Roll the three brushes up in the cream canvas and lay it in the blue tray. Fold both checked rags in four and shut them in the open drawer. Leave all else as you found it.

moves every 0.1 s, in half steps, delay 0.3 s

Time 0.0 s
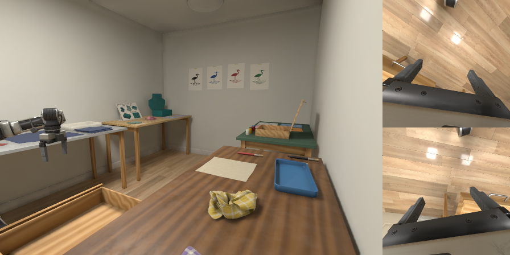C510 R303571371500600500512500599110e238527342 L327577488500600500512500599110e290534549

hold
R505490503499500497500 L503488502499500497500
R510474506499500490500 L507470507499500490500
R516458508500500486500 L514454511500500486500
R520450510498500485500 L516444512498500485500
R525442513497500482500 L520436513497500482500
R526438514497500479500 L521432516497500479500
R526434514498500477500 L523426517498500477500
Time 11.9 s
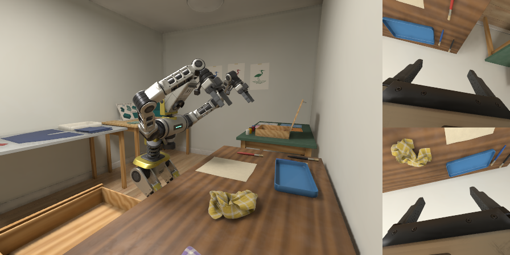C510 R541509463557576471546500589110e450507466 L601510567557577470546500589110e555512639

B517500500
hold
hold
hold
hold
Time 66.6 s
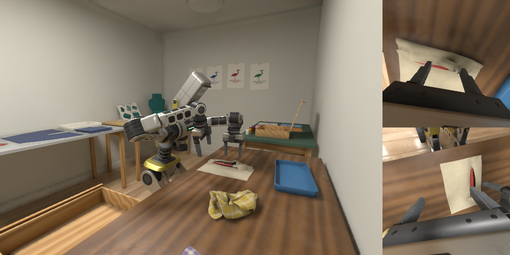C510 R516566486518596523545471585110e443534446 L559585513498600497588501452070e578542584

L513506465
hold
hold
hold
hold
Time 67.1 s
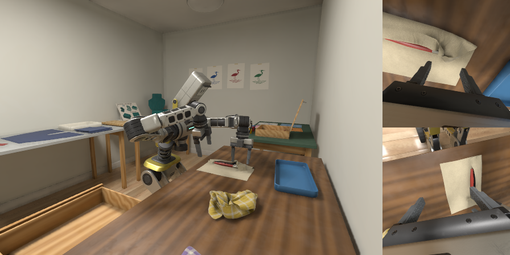C510 R517566486518596523545471585110e443534446 L564588497493599488588500452070e574544575

L500508500503498499500
L499518502506498499500
L496524502508500495500
L496526502509500494500
L496528502510500495500
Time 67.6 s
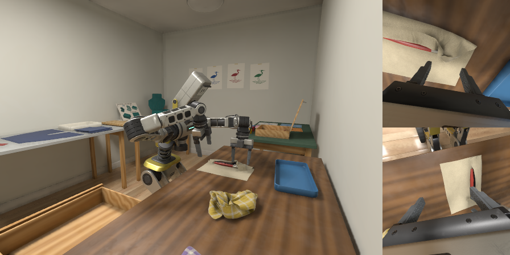C510 R516566486518596523545471585110e443534446 L565589497494599489588500453070e574544575

L496526502510500495500
L497522501508500495500
L499518502507500497500
L499512502
hold
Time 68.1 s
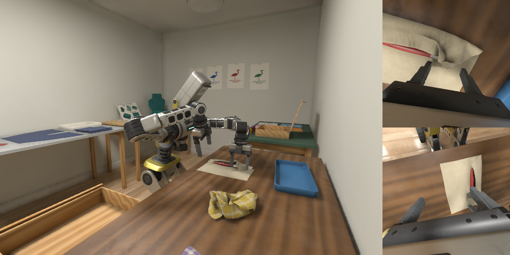C510 R516566486518596523545471585110e443534446 L564596498499600497588500453070e572546571

hold
L500500500500500500493
hold
L500500500500500500493
hold
L500500500500500500493
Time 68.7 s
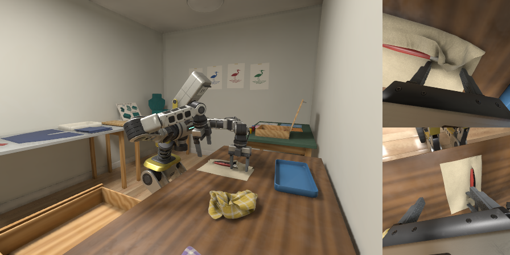C510 R516566486518596523545471585110e443534446 L563598498500600500588500453063e571547570

hold
L500500500500500500493
hold
L500500500500500500493
hold
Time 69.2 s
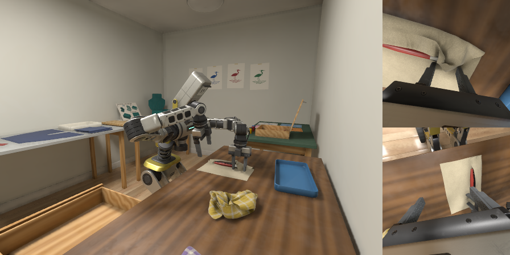C510 R516566486518596523545471585110e443534446 L563598498500600500588500453049e571547570

L500500500500500500493
hold
L500500500500500500493
hold
L500500500500500500493
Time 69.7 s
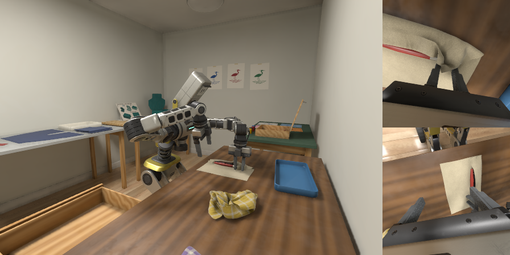C510 R516566486518596523545471585110e443534446 L563598498500600500588500453028e571547570

hold
L500500500500500500495
hold
L500500500500500500497
hold
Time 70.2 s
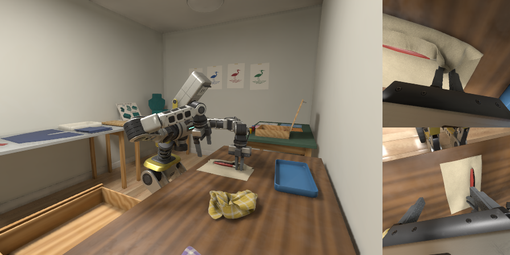C510 R516566486518596523545471585110e443534446 L563598498500600500588500453014e571547570

hold
hold
L500500500500500500497
hold
hold
hold
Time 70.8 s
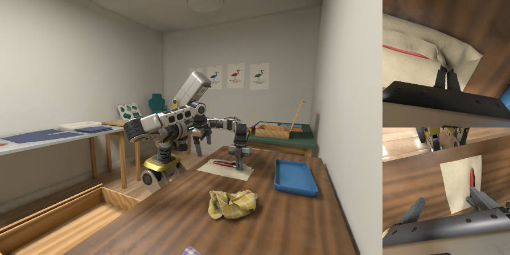C510 R516566486518596523545471585110e443534446 L563598498500600500588500453006e571547570

hold
L500500500500500500504
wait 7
L503492499
L504484498
L505482496
L508482495
L511484493501502498500
L514488492
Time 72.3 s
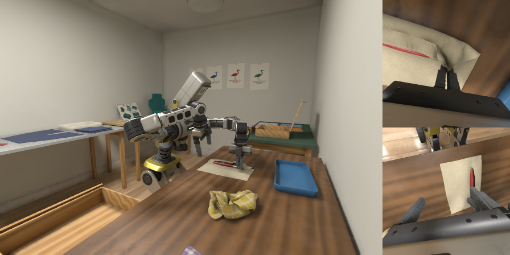C510 R516566486518596523545471585110e443534446 L564596498500600500588500453005e570547570

L516492486
L519494481
L517496480
L516498482
L515500484
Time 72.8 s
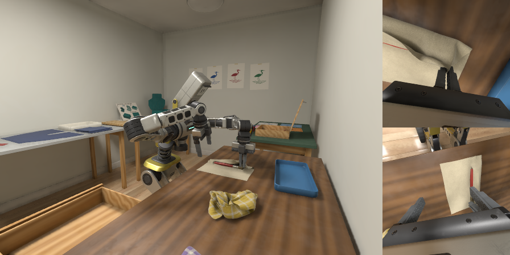C510 R516566486518596523545471585110e443534446 L568592495500600500588500452005e568545567

L512504484
L511506486
L509508489
L506504494
hold
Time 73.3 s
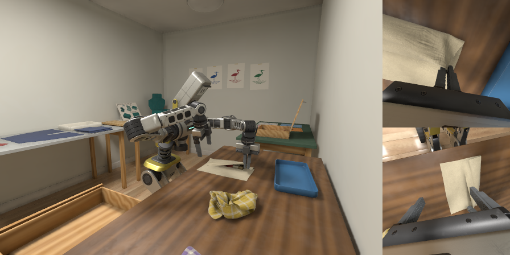C510 R516566486518596523545471585110e443534446 L572593490500600500588500452005e563544562

hold
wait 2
L499508502
L498514503
L497518505
L497516505
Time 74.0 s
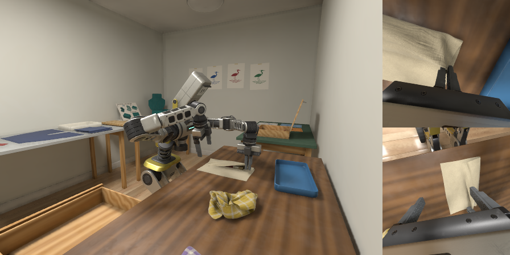C510 R516566486518596523545471585110e443534446 L573593489500600500588500452005e562545560

L499510502499498502500
hold
L500500500500500500500
hold
L500500500500500500522
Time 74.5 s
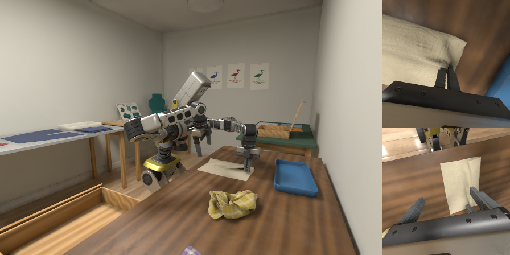C510 R516566486518596523545471585110e443534446 L572597490500600500588500453005e563547562

hold
hold
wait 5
R501500498501498498493 L500476500e497480501
R504500498 L500452500
R504498498 L500442500501502498500
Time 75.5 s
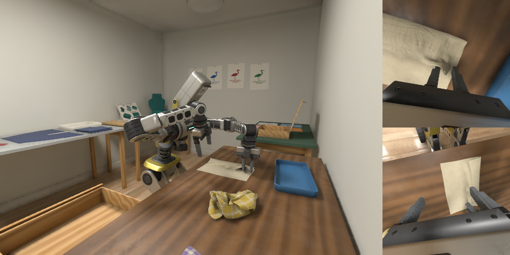C510 R516566486518596523545471585110e443534446 L572597490500600500588500453027e563547562

R506500499500500500493 L499448502502500501500
R506500499499500502500 L498460503501494506500
R507502497498500503493 L498472503502488508500
R509502501498500503500 L501480510501480513500
R512504503498500503500 L501482517502476515500
